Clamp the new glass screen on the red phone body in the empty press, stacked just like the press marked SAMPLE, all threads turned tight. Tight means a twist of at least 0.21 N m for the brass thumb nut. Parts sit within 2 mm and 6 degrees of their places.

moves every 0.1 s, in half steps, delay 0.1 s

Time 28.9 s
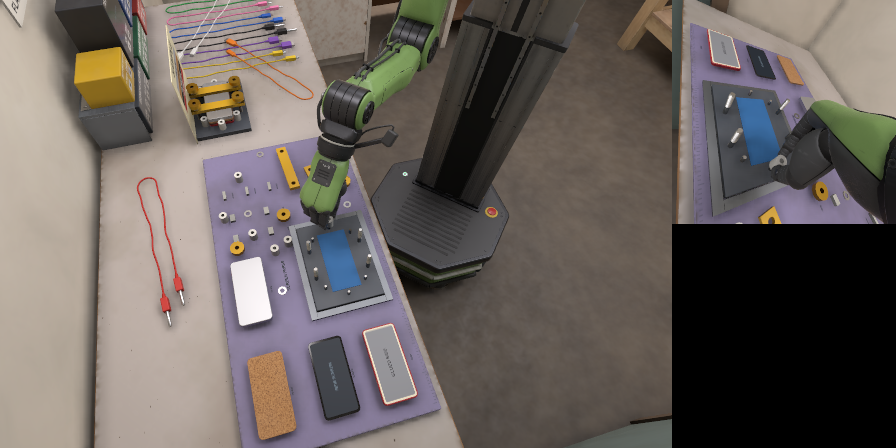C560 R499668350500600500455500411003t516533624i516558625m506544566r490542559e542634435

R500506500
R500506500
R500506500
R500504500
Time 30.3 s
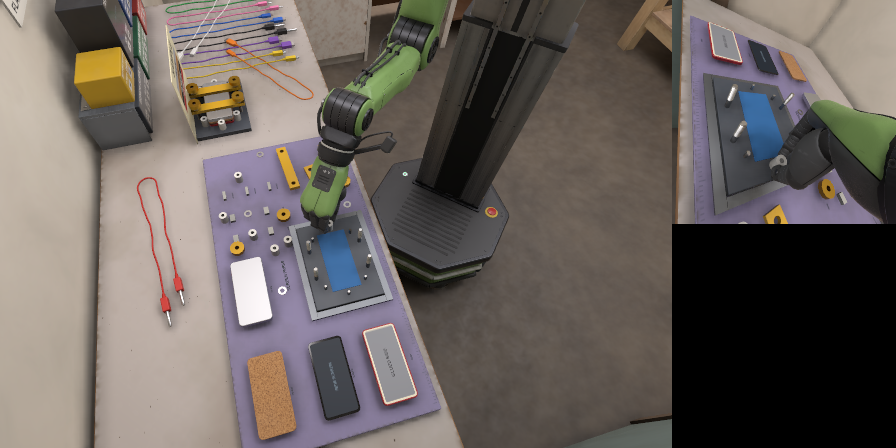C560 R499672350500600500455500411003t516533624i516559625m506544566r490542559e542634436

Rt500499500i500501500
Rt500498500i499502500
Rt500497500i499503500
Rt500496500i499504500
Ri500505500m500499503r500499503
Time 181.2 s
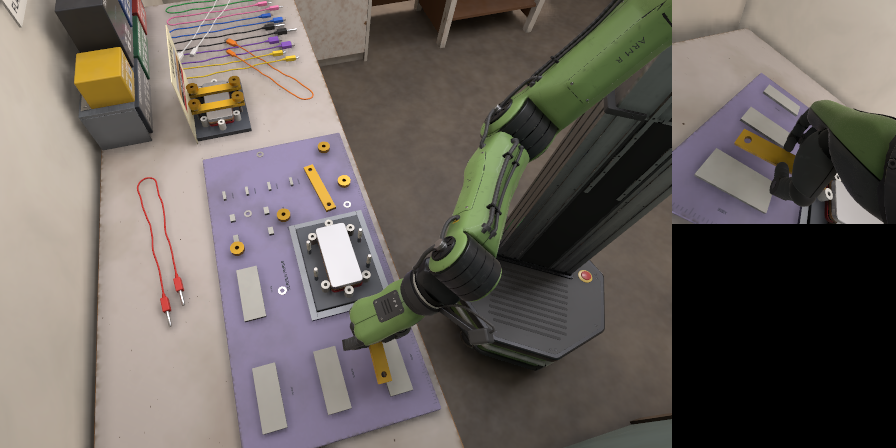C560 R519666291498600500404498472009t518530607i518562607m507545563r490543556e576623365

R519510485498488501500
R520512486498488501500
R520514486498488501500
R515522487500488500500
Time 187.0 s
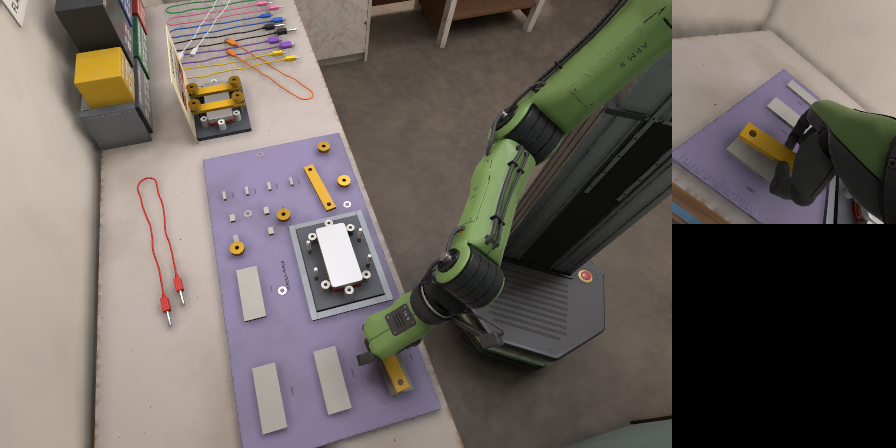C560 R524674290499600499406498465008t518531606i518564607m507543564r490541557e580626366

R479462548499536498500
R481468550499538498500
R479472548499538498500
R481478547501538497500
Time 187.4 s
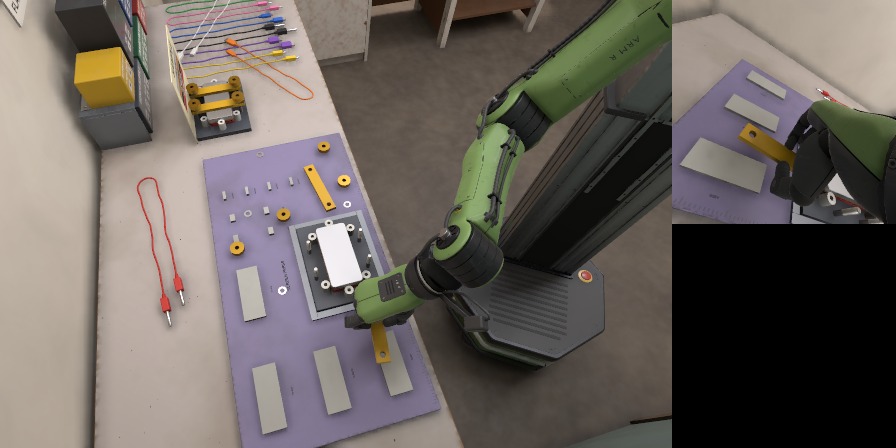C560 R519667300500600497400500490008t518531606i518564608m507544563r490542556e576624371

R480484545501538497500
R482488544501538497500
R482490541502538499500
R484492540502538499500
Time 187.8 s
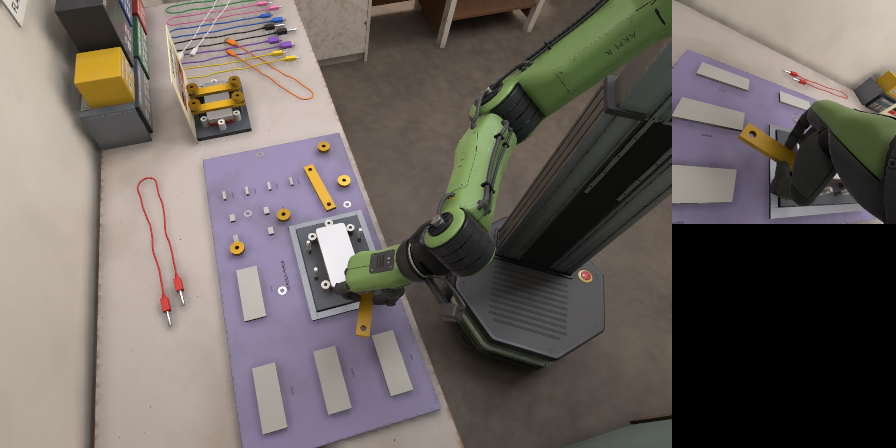C560 R515664309501600497402501518008t518531606i518564608m507544563r490542556e573622373

R484494540500538500500
R484494537500538500500
R486494536502538499500
R486496536502538499500
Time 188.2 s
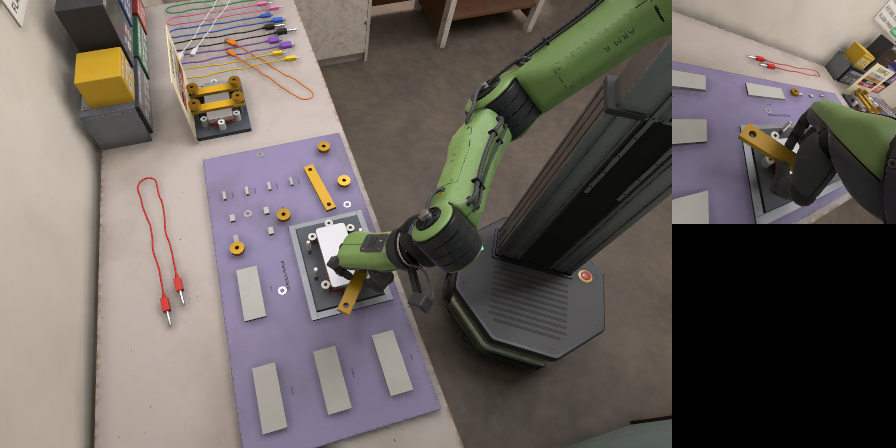C560 R512663317500600497410502544008t518531606i518564608m507544563r490542556e570620373

R486496536503538501500
R488496535503536501500
R487496533503536501500
R487496533503538501500
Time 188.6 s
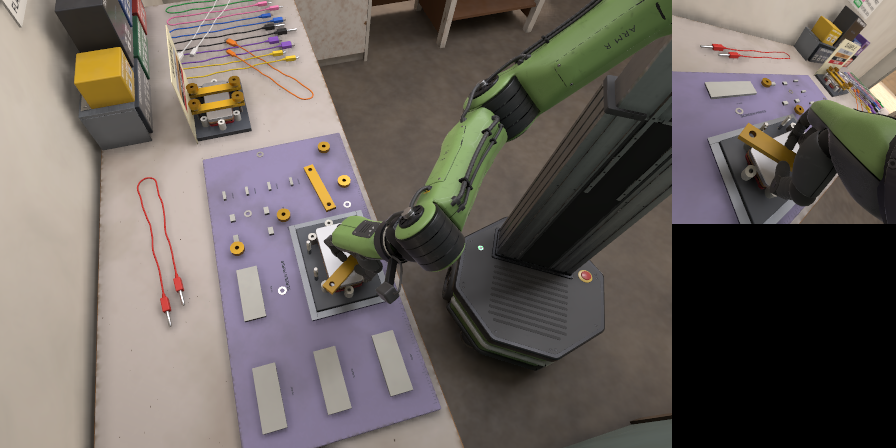C560 R509662324500600498425501566008t518531606i518564608m507544563r490542556e568618371

R487496533504538502500
R488496535504538502500
R488498535504538502500
R486500536504536502500
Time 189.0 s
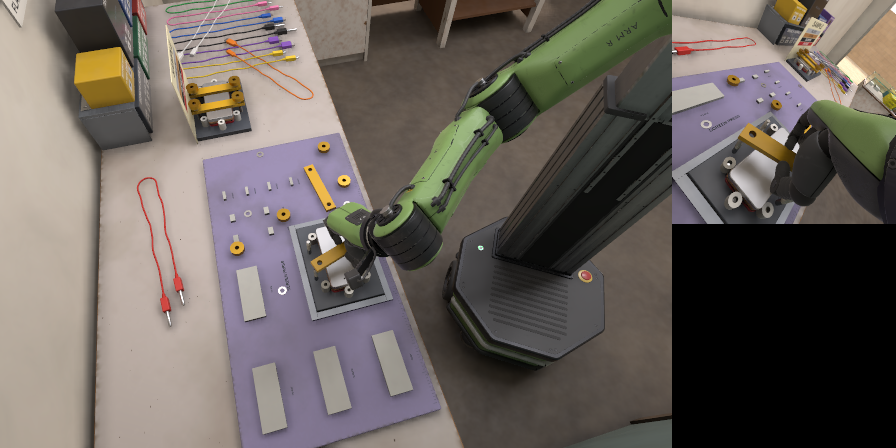C560 R506662331499600500446499584008t518531606i518564608m507544563r490542556e566615369

R487502533506536501500
R488504532506534501500
R491512526503524501500
R494518516501514502500
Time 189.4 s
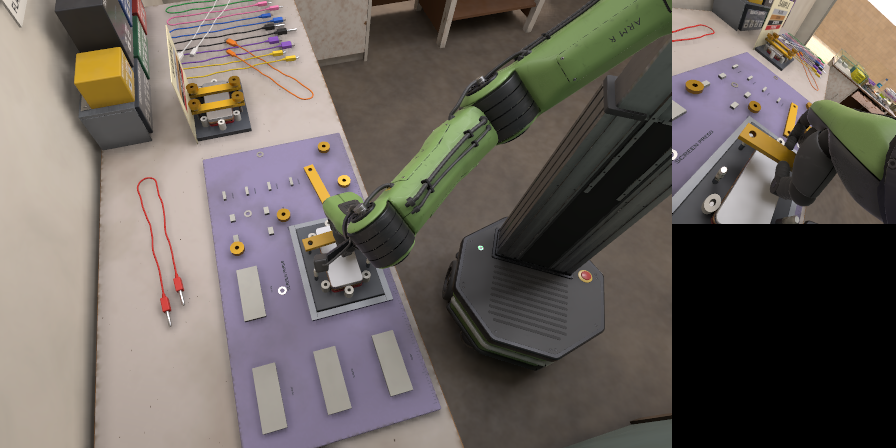C560 R504663337498600504468496595008t518531606i518564608m507544563r490542556e564611365

R498514508500508500500
hold
hold
hold
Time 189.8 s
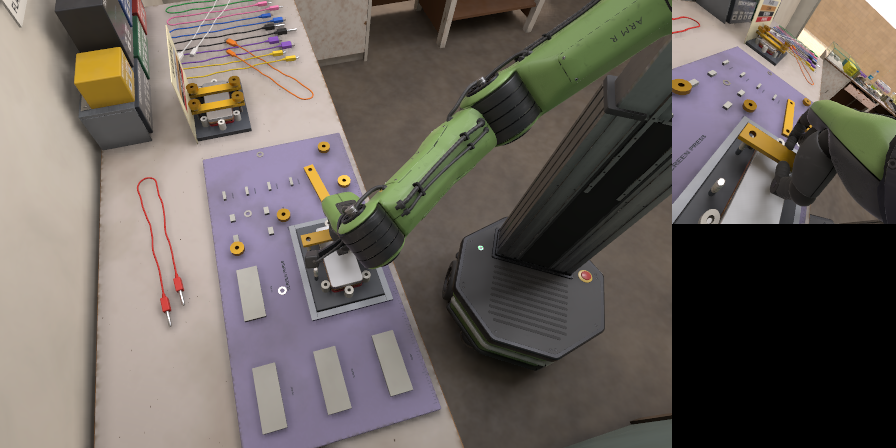C560 R503665339499600504473496596008t518531606i518564608m507544563r490542556e564611364

hold
R499502503
R498506504501498502500
R498506504
R499502503
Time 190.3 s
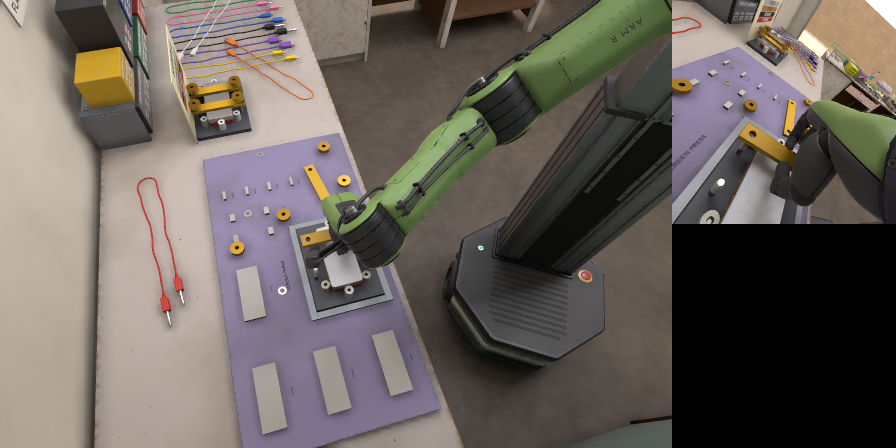C560 R503666340498600504472496596008t518531606i518564608m507544563r490542556e564611364

hold
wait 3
R502500499500502500500
R502500499499504498500
R501502497
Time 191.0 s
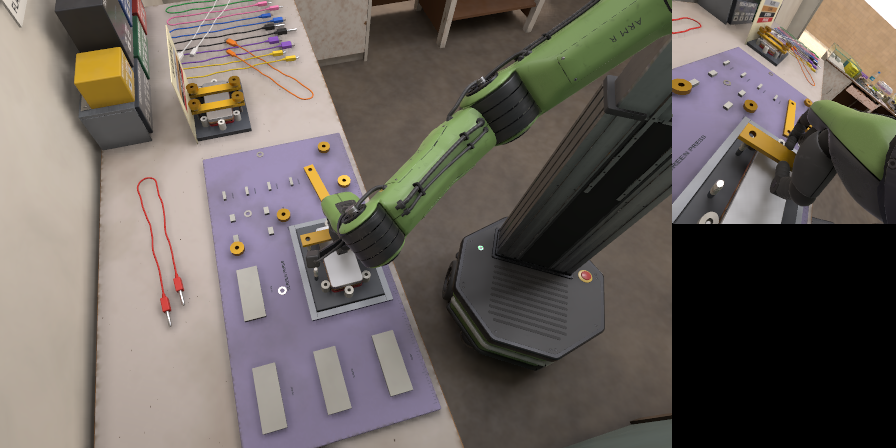C560 R503666340498600504473495596008t518531606i518564608m507544563r490542556e564611364

R500504500
R500504500500498500500
R500502500500496500500
R500502500
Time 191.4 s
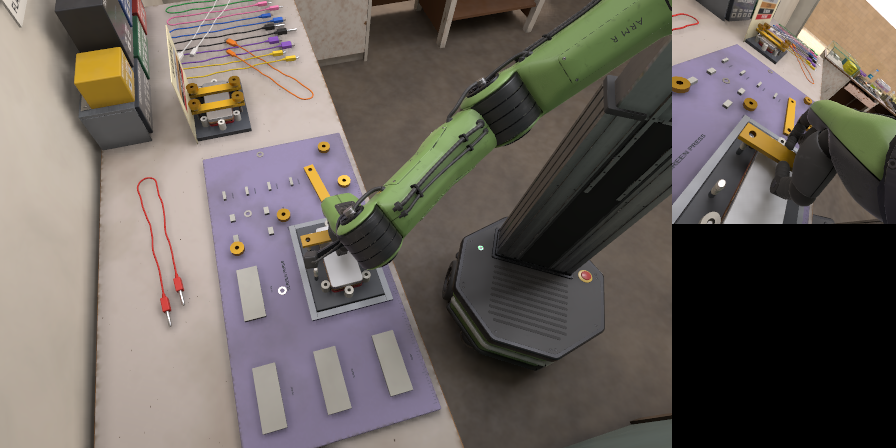C560 R503667340499600504474496596008t518531606i518564608m507544563r490542556e564611363

R500502500500500500500
R499502498500504500500
R499500498498506501500
R502500499500506500500
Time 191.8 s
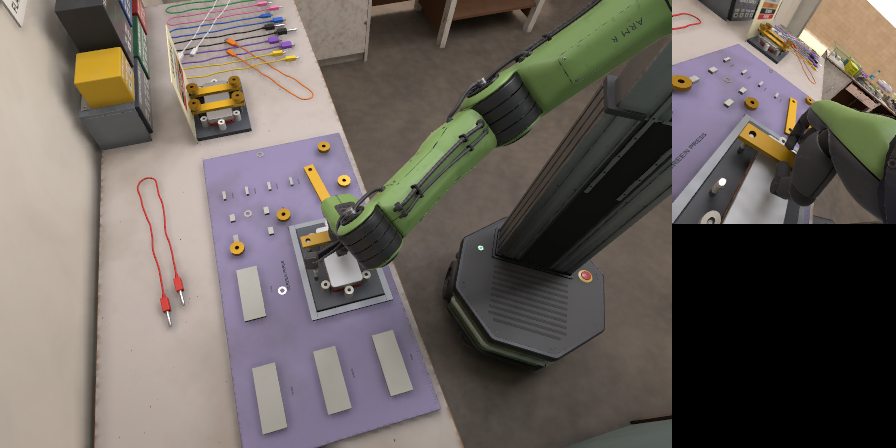C560 R503667340499600504473496596008t518531606i518564608m507544563r490542556e564611363

R504502499
R503502501500500500500
R501502502500496500500
R501500502500496500500
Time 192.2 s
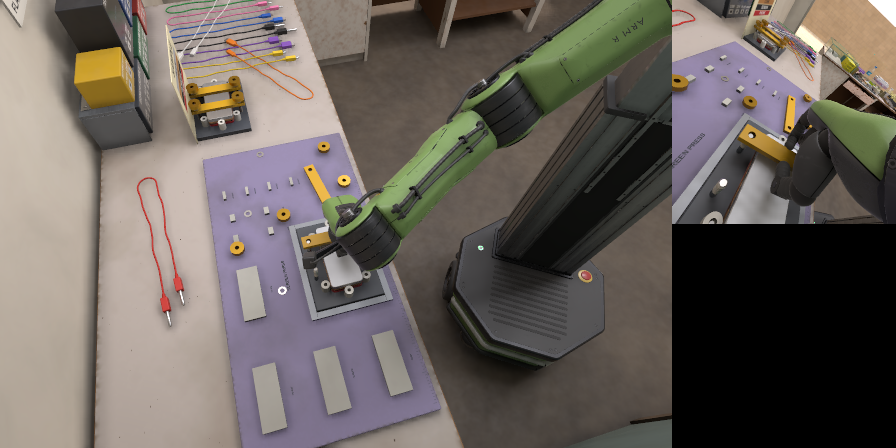C560 R503668339499600503476496597008t517531606i518564608m507544563r490542556e564610363

R500500500500496500500
R500502500
R500504500500500500500
hold
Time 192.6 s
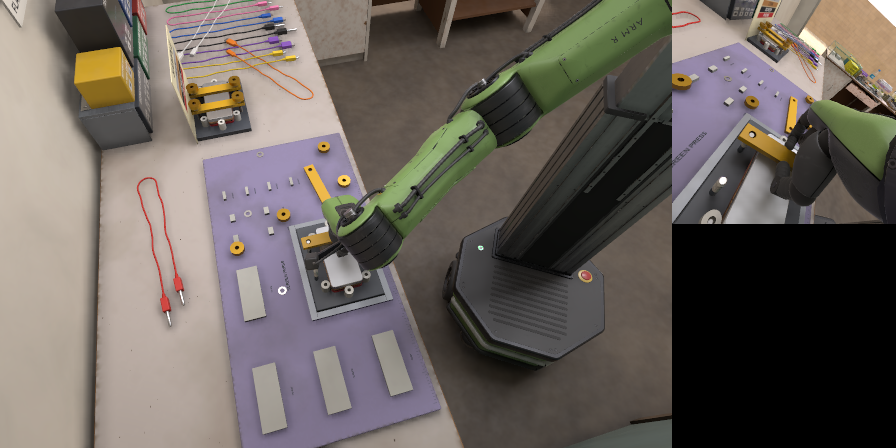C560 R503668340499600503473496596008t517531606i518564608m507544563r490542556e564611363

hold
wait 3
R501498497
hold
hold
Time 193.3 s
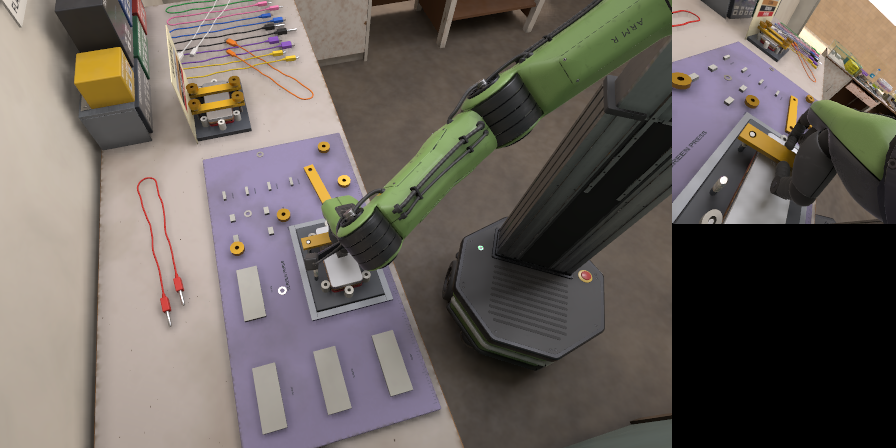C560 R503669339499600503474497596008t518531606i518564608m507544563r490542556e564611363

hold
R501504502
R501510502500500500500
R500516500
R500514500498500501500
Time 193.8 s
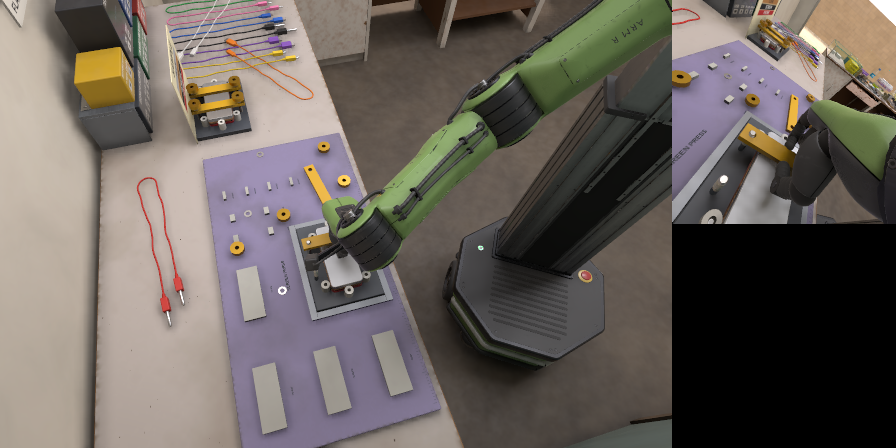C560 R503670340499600503474497596008t518531606i518564608m507544563r490542556e565611363

R500508500
hold
hold
Rt501504498i501496498r500501500
Rt500501499i500498499
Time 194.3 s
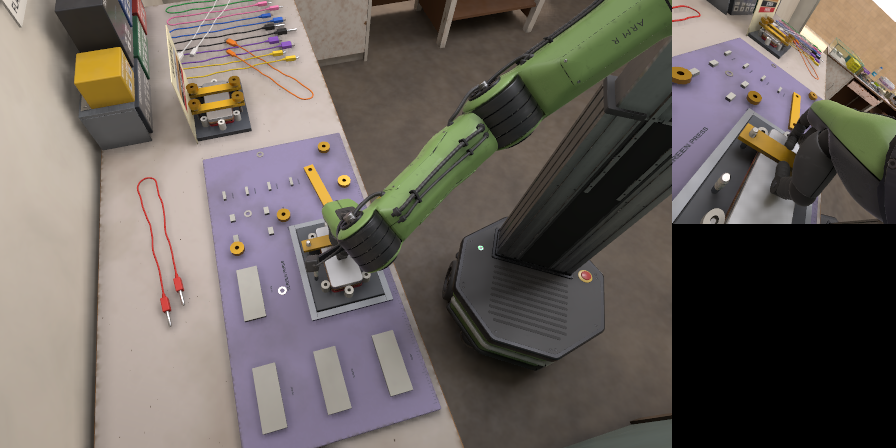C560 R503672340499600502474497596008t518531606i518564608m507544563r490542556e565611363

Rt500499500i500501500r500499500
Rt500498500i500502500r500499500
Rt500496501i500504500
Rt499496501
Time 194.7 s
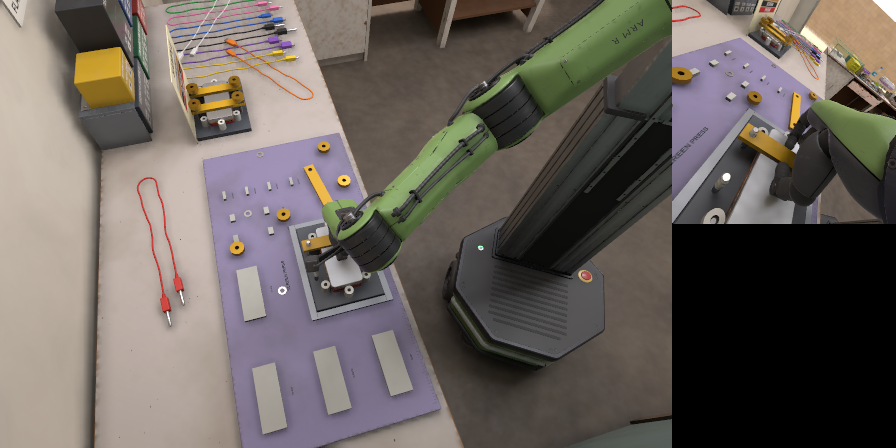C560 R503672340499600502474497596010t518529606i518566608m507544563r490542556e565611363

Rt499497500m500500502r500500502
Rm500499505r500499505
Rr500499504
Rm500499505r500499504
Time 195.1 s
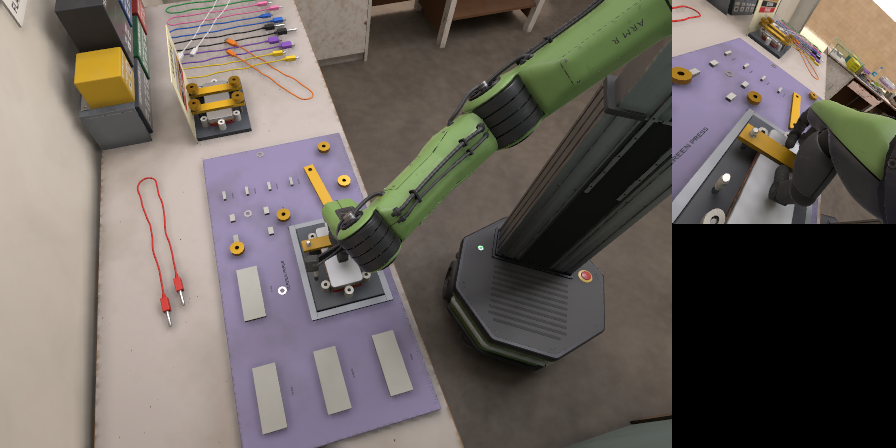C560 R503672340499600502474497596015t517526606i518568608m507544566r490541559e565611363

Rm500500505r500499504
Rm500500505r500499505
hold
hold
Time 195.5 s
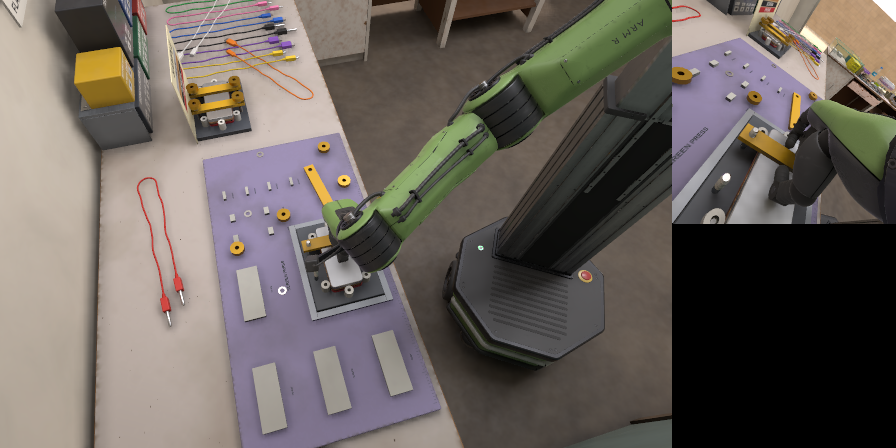C560 R503672340499600502474497596015t517526606i518568608m507543573r490540564e565611363

R502494499t500499500m499500501r500500501
R502484499502502499500
R500472500
R500464500503502501500
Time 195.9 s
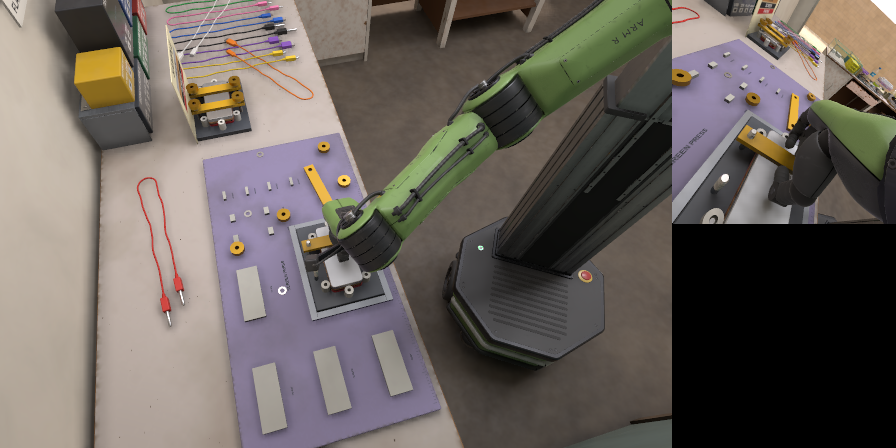C560 R503670340499600503474497597015t517525606i518568608m506543574r490540565e565611363

R500474500
hold
hold
hold
B497500496
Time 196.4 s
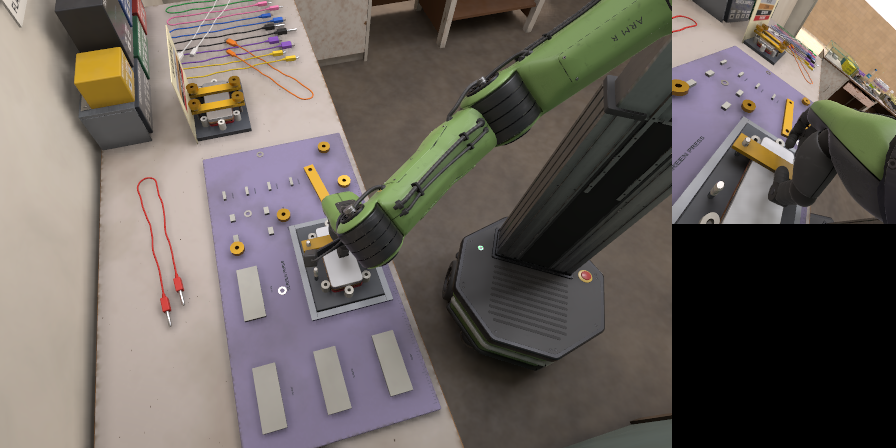C560 R503665340499600504475496597016t517525606i518568608m506543574r490540566e564610363

B488500484
B474501466
R501498509 B462502448
R500496514 B453503437
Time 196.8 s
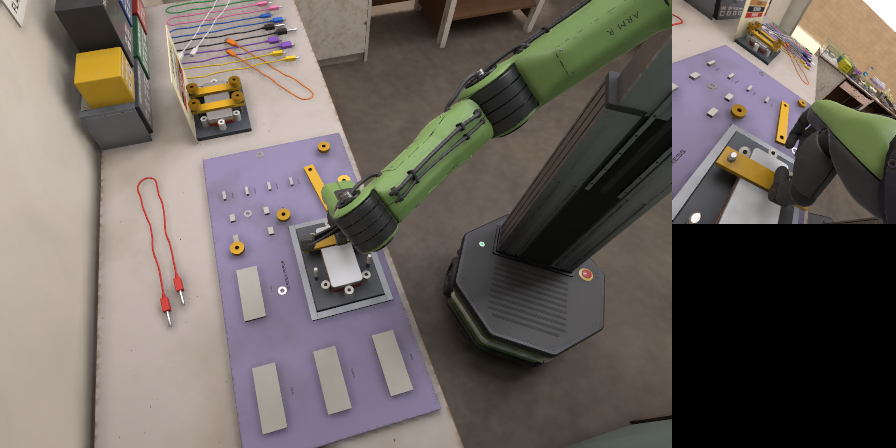C560 R502666350499600505479495598016t517525606i518568608m506543574r490540566e565610373

B448503432
B447503432
B452503436
B460502446
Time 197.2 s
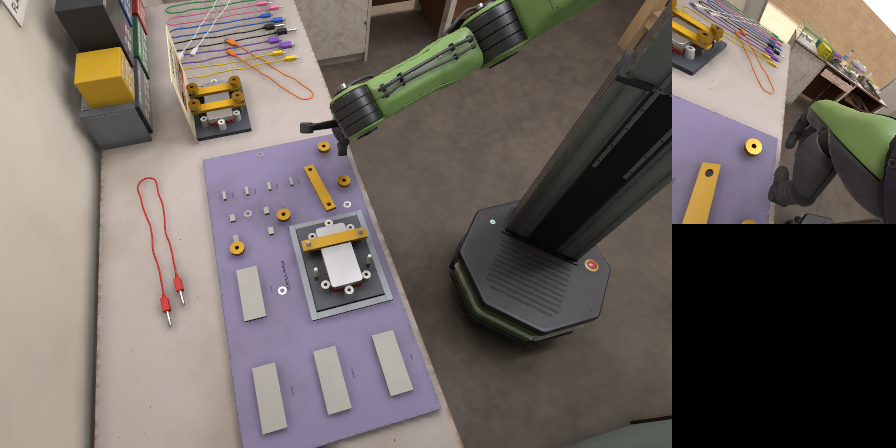C560 R507665404500600504498496600016t517525606i518568608m506543574r490540566e572610413

B471501462
B484501480
R499502491 B496500490
R499502488 B504500488
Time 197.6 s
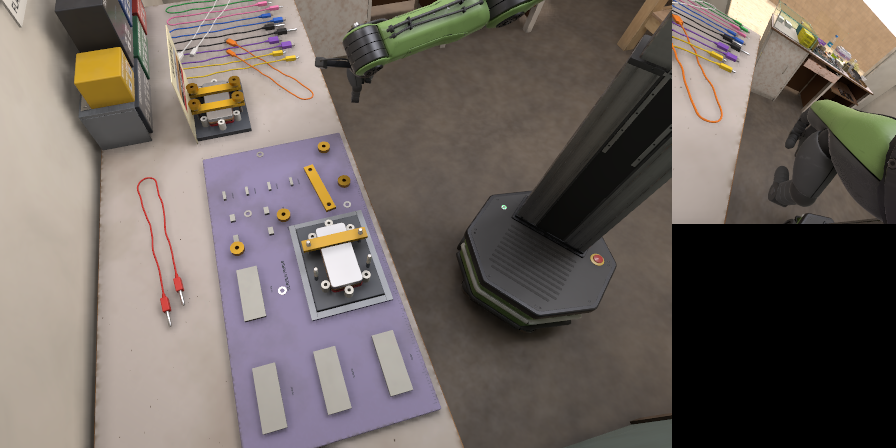C560 R515665437500600504510496599016t517525606i518568608m506543574r490540566e580610437

B508500476
R501500504 B512500461
B515500449
R499500506 B518499439
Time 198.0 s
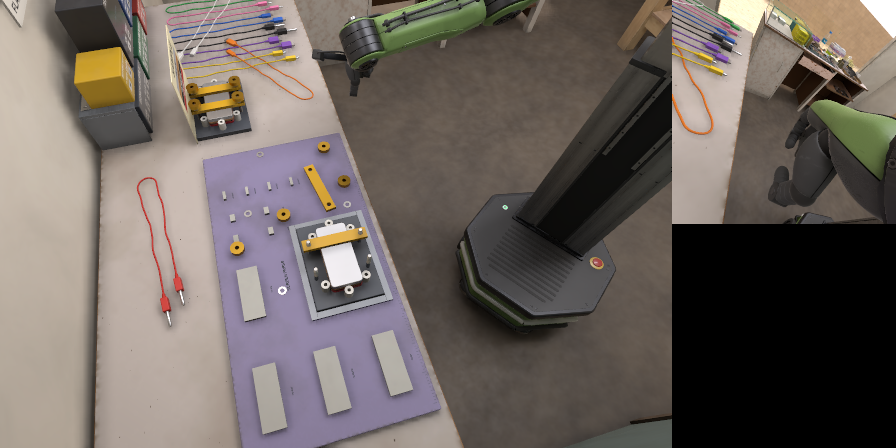C560 R514665444500600504516496599016t517525606i518568608m506543574r490540566e579610441

B520499431
B522499424
R500500500 B523499421
R501500502500502500500 B524498418
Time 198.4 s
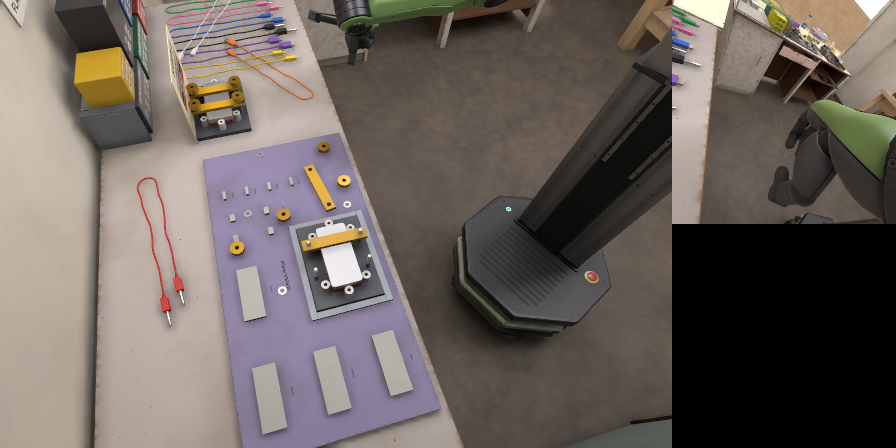C560 R516665472501600504534495594016t517525606i518568608m506543574r490540566e580610456

B524498418
B524498421
B522499426
B520499433
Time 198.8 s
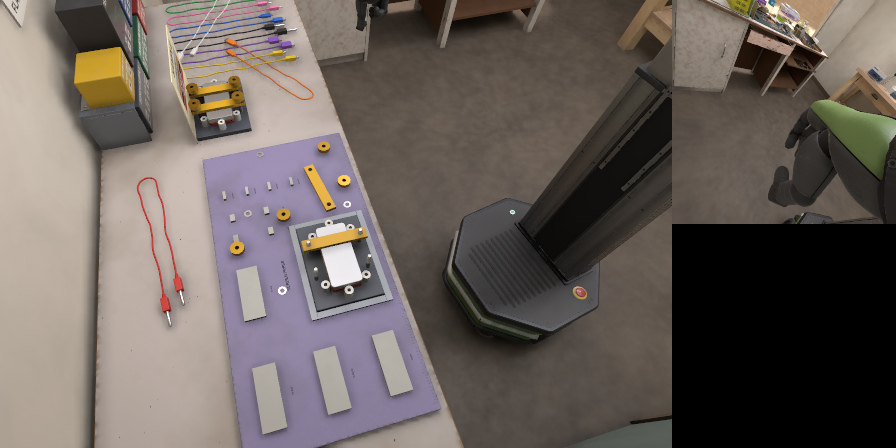C560 R526666504502600504556496583016t517525606i518568608m506543574r490540566e584610474

B517499442
B514499452
B510500464
R501498497500498500500 B507500478
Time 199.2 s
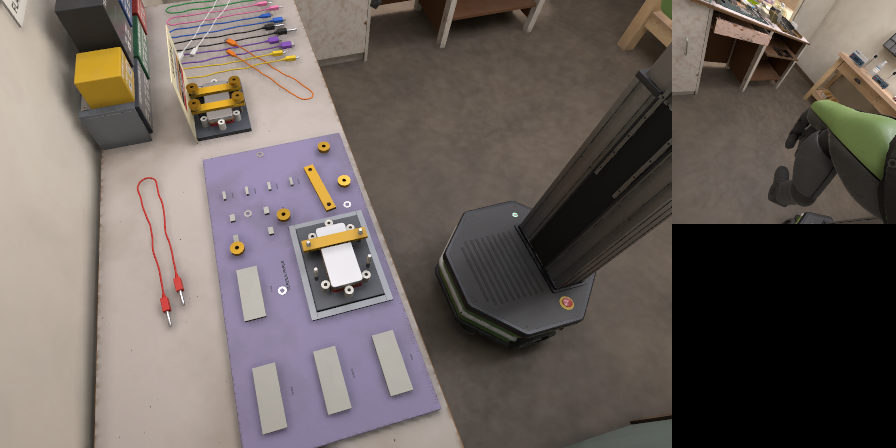C560 R537666526503600503569496572016t517525606i518568608m506543574r490540566e589610486

B503500491
R499498496
hold
hold
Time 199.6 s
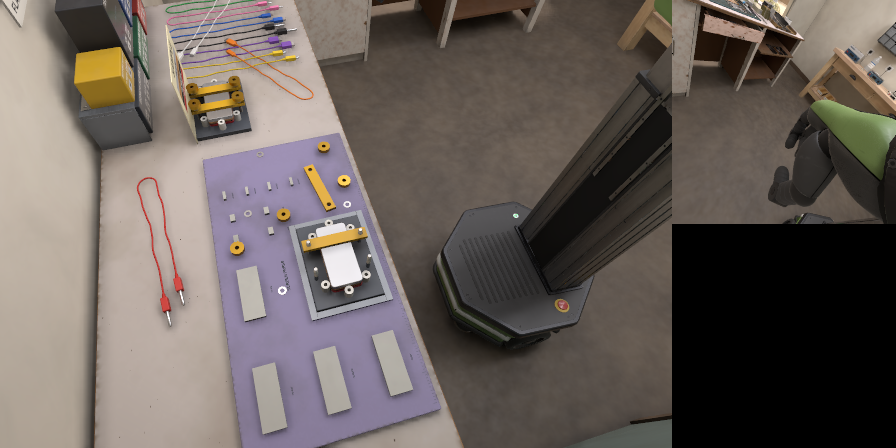C560 R540666530503600503571496570016t517525606i518568608m506543574r490540566e591610489

hold
R498500494500498500500t500499500i499501500 B500500500
R497500488500494500500
R494500477498488501500
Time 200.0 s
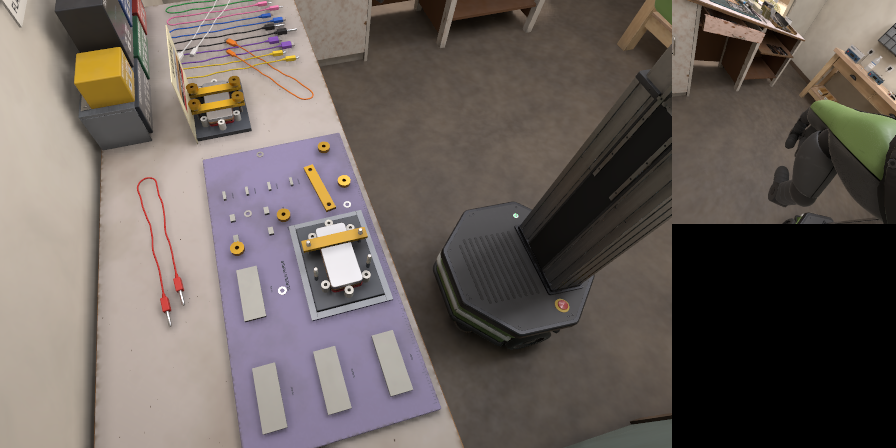C560 R540665530503600503571496570016t517525606i517569608m506543574r490540566e591610489

R490500468498482501500
R487500453497474502500
R482500442495468503500
R482500438493464505500
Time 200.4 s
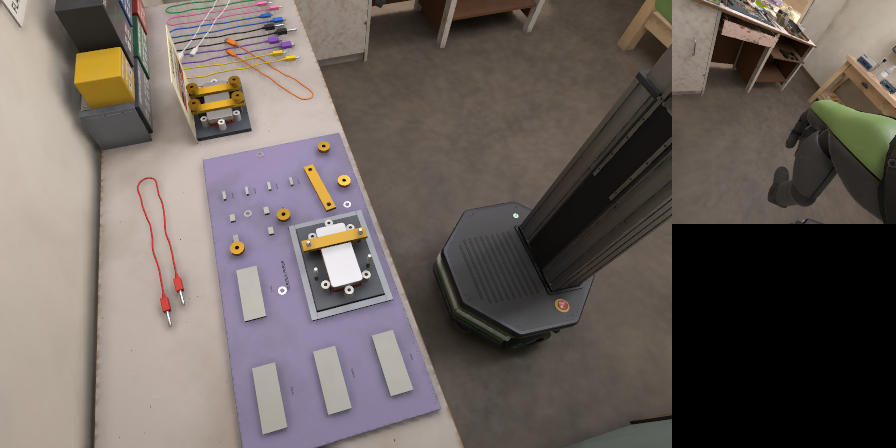C560 R538665523501600502562497579017t517524606i517569608m506543574r490540566e595614488

R482500438493464505500
R481500440493462505500
R482500445493462505500
R482500449493462505500
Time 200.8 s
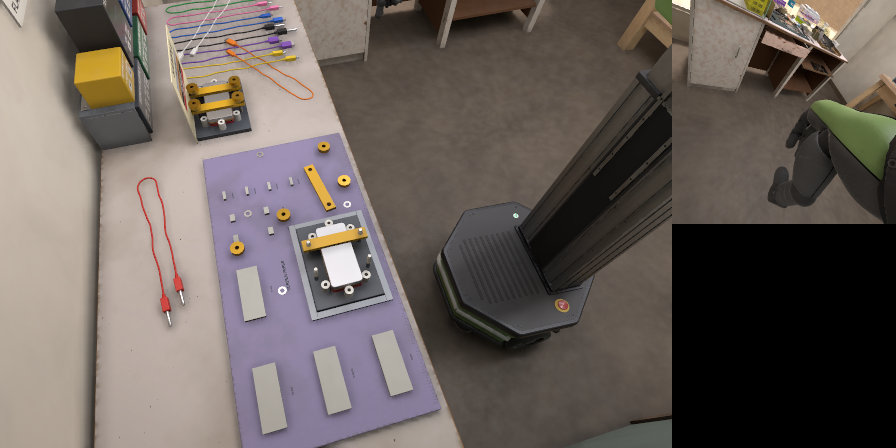C560 R535665511498600498539503592017t517524606i517569608m506543574r490540566e600620486

R483502451493464505500
R484500455495462503500
R485500457497462502500
R486500459497462502500
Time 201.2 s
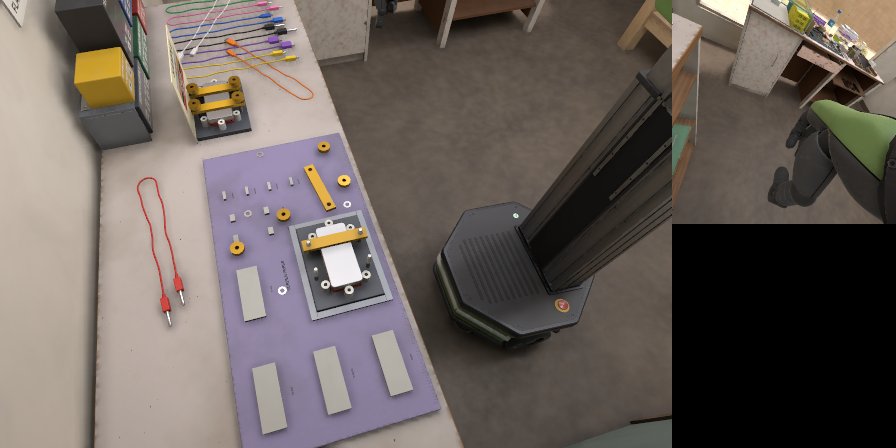C560 R531665501497600493513508599017t517524606i517569608m506543574r490540566e604623484

R486502459497462502500
R486502459497462502500
R486500459499462503500
R486500459499462503500
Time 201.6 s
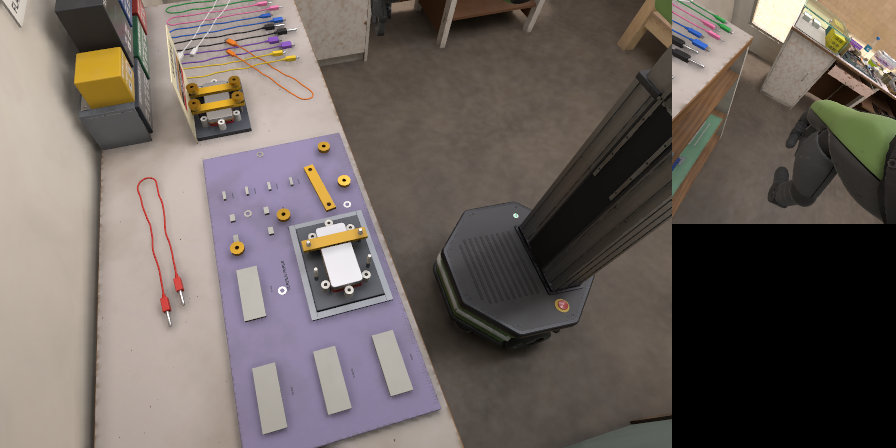C560 R529665492498599490485509598017t517524606i517569608m506543574r490540566e607626483

R485500457499462503500
R486502454499462503500
R486504454499462503500
R486504451501462504500
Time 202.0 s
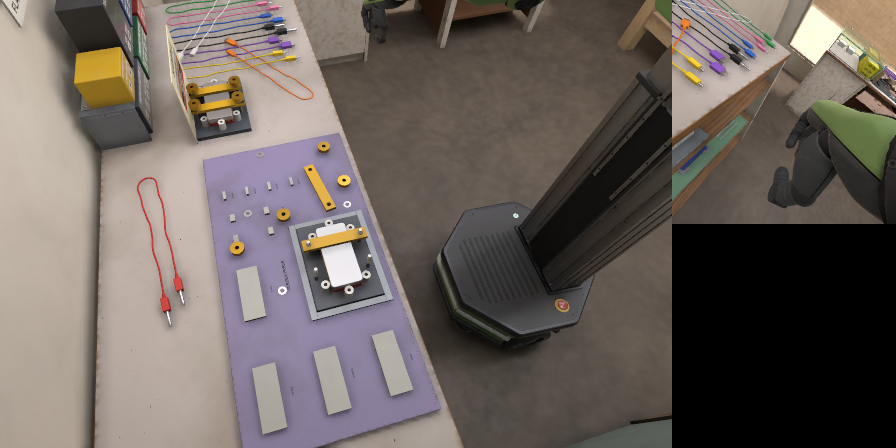C560 R526665484499599489459509591017t517524606i517569608m506543574r490540566e609628480

R485502450501464504500
R484502448501464504500
R482502445502462503500
R482504442502462503500
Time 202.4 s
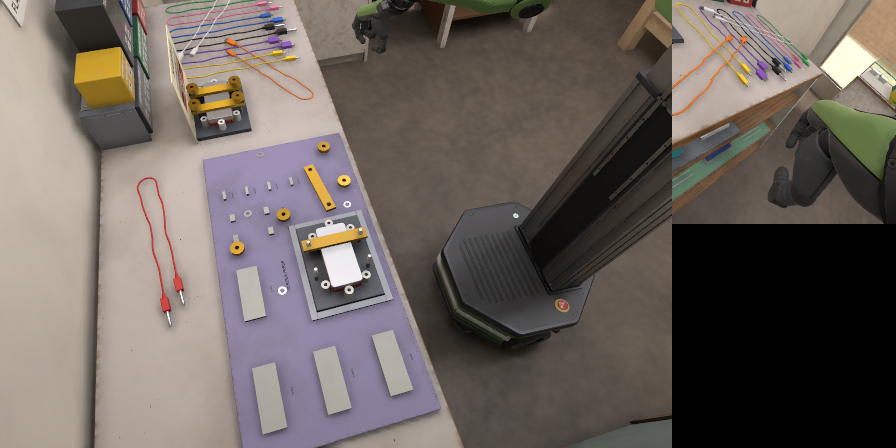C560 R523666474499599490436507576017t517524606i517569608m506543574r490540566e611631476

R482504438502462503500
R481506433501462504500
R479506430501462504500
R478506425502462503500
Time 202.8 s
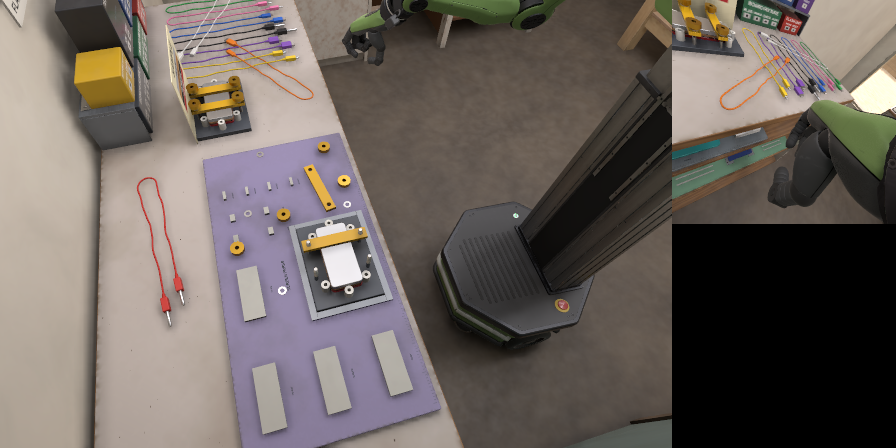C560 R519667462500600491417505556017t517524606i517569608m506543574r490540566e611633469

R476504422502462503500
R474504416501462504500
R473506412501462504500
R473506407501462504500
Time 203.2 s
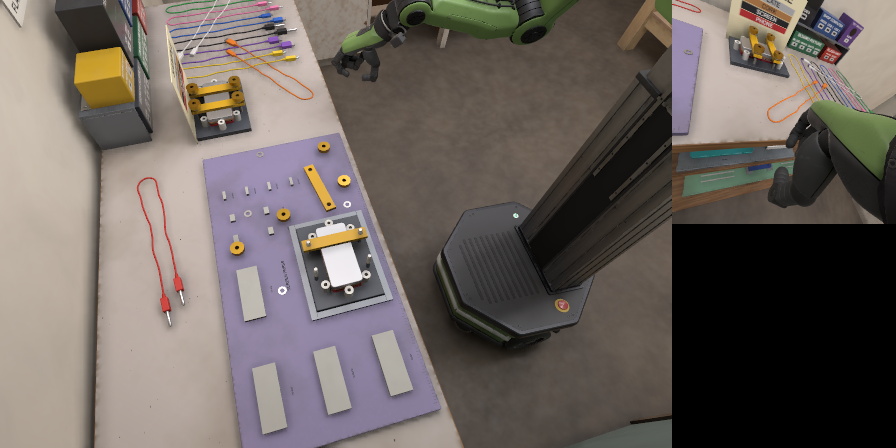C560 R514668446499600492405502532017t517524606i517569608m506543574r490540566e608635459

R472506403502462503500
R471508397502462503500
R468510393502462503500
R467512392502464503500
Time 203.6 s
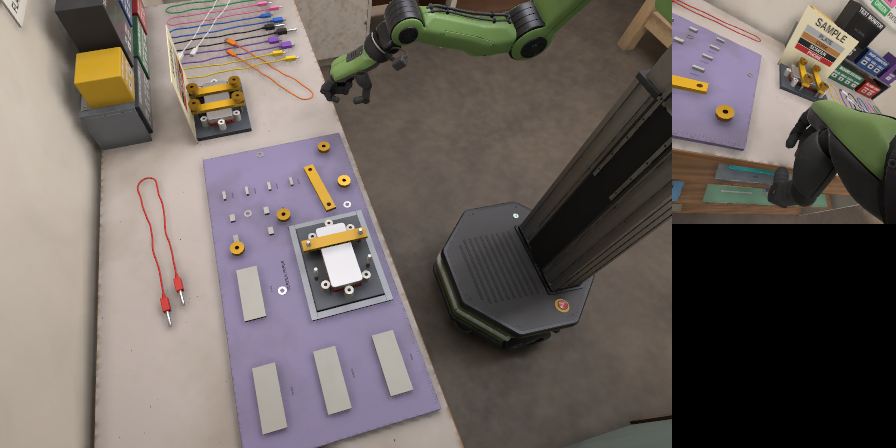C560 R508669426499600494400499505017t517524606i517569608m506543574r490540566e603635445

R467512392502466503500
R469514391502466503500
R469514391502468503500
R468512393504470502500
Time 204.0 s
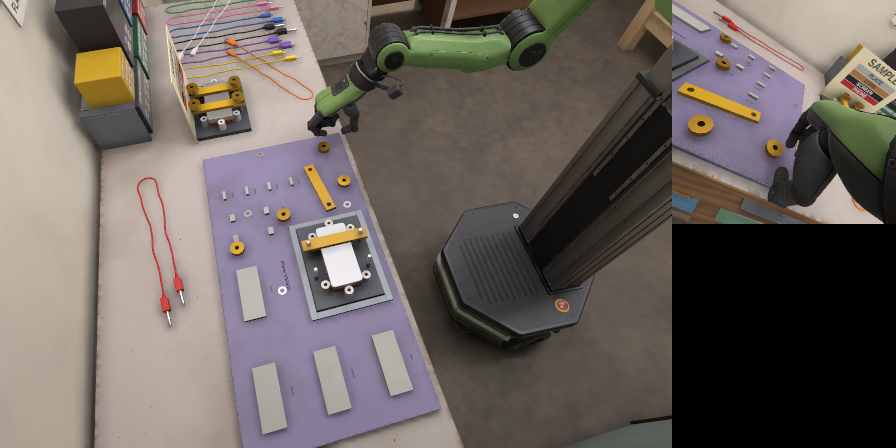C560 R501672404498600496402498479017t517524606i517569608m506543574r490540566e596629431

R469510398503472501500
R476510415503478501500
R483508436501486502500
R492504467501492502500
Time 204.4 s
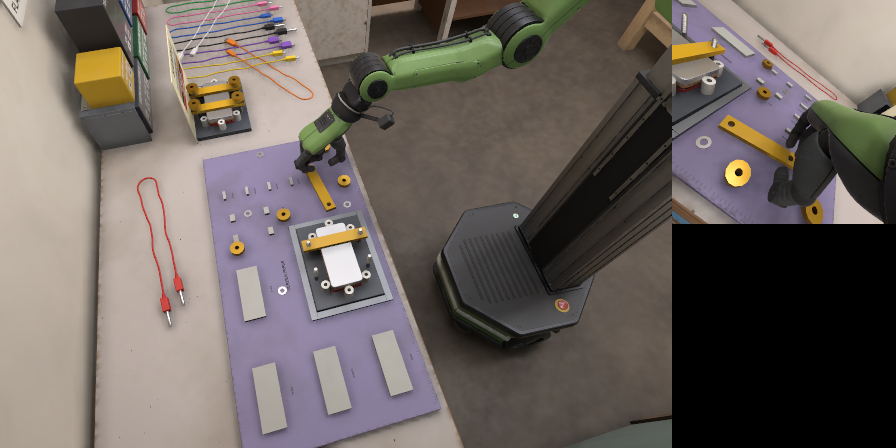C560 R494675384498600498408498460017t517524606i517569608m506543574r490540566e585618420

hold
hold
hold
hold
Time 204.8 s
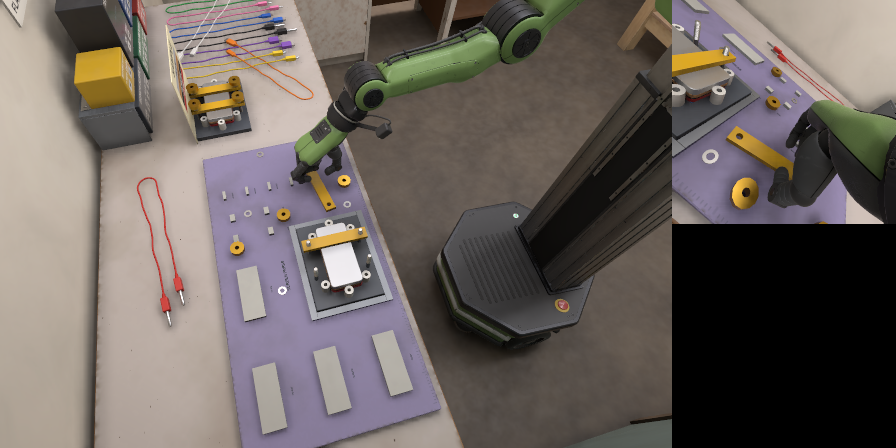C560 R493675380498600499410498457017t517524606i517569608m506543574r490540566e583615418

hold
R499506498
R496514498
R496520498
R496522498500502500500
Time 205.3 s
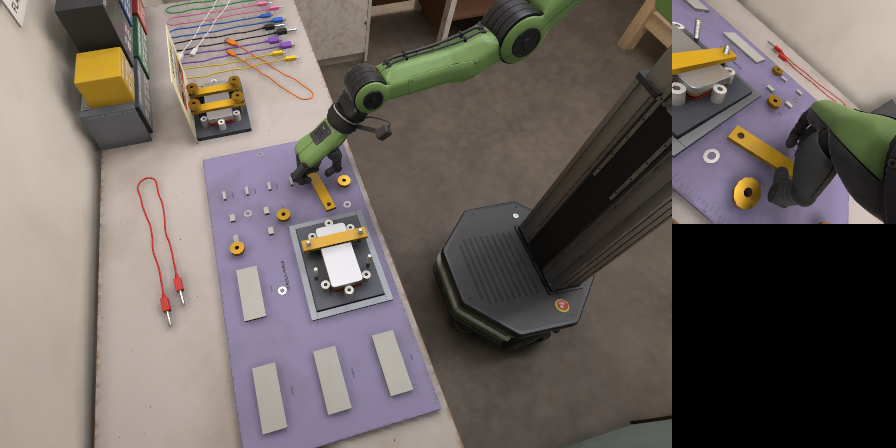C560 R493676379498600499410497457017t517524606i517569608m506543574r490540566e582614418

R497520499
R498514501
R501508502
R500502500
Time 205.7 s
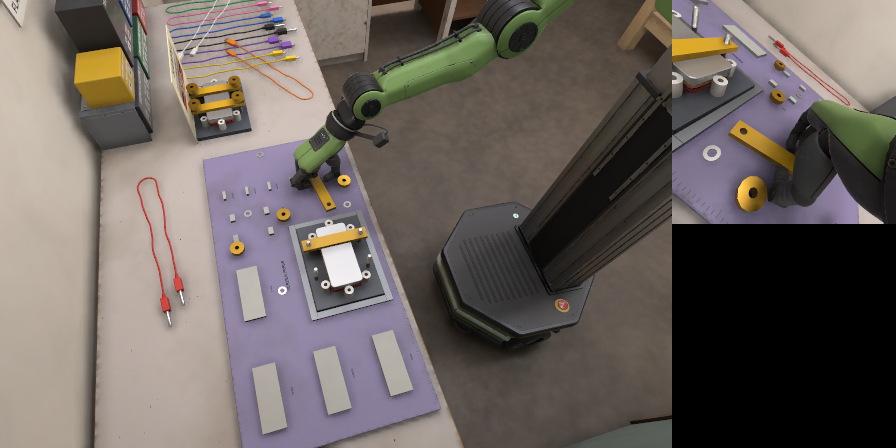C560 R492680379498600499409498458017t517524606i517569608m506543574r490540566e580611418

hold
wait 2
Rt501505500i501495500
hold
Ri501495500
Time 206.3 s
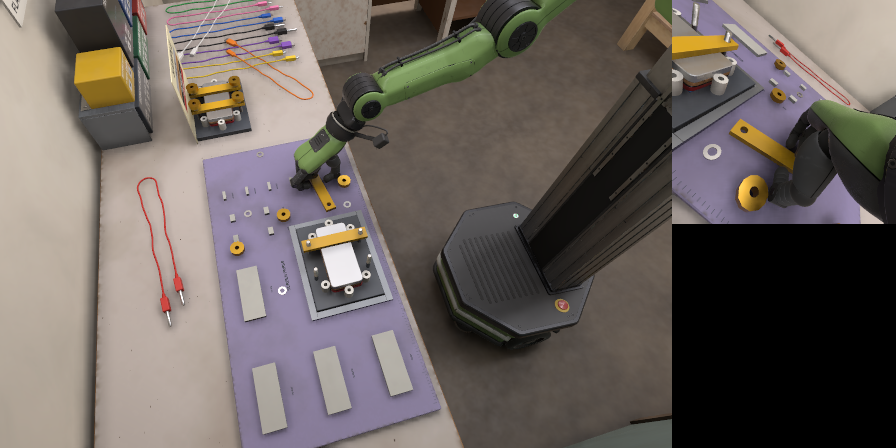C560 R492681379498600499409497458016t517525606i517569608m506543574r490540566e579611418

Rt500502500i500495500
Ri500495500
Rt500499500i500499499
Rt500500499i501498498
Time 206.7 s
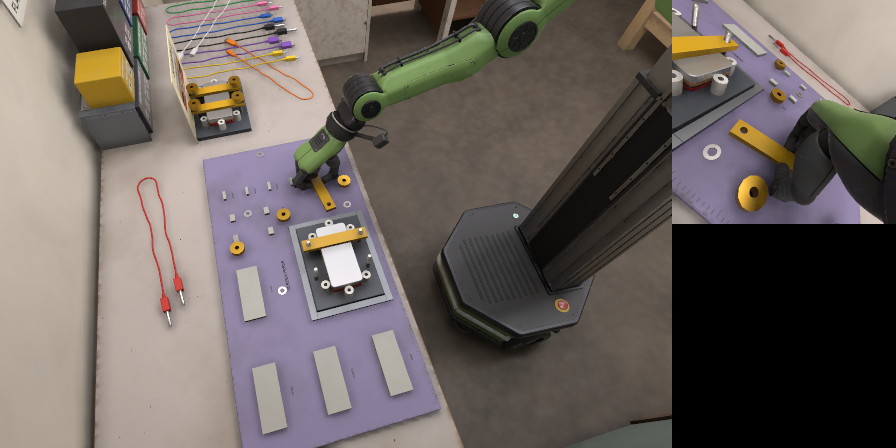C560 R492681379498600499409497458009t518529606i518563609m506543574r490540566e579611418

Rt500503498i501496497m501500497r500500497
hold
Rt500504499i500495499m500500497r500500497
Rm500500497r500500497
